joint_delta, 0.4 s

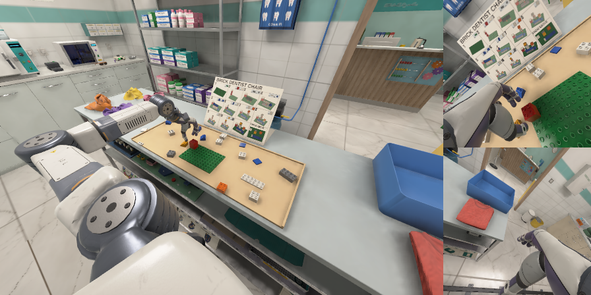R joints -50 80 99 115 95 -101 15, 351 -486 308, 0 0 -100, 100 0 0, 96, tips 15 -12 123, 21 106 124, 4 106 125, -13 107 122, -28 104 102. L joints 102 114 -99 101 81 -56 7, 368 651 84, 0 1 -100, -95 -30 -1, 44, tips 15 -17 125, 23 -78 126, 6 -73 124, -10 -40 66, -22 -39 59. Torso joints 652. Base. Head 52 39. Camera 103 67 515, 48 61 -63, 78 -62 0

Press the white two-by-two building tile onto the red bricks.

L500500500500500500500528t500529499i492473498m500530454r500500500l501500500 B500500500
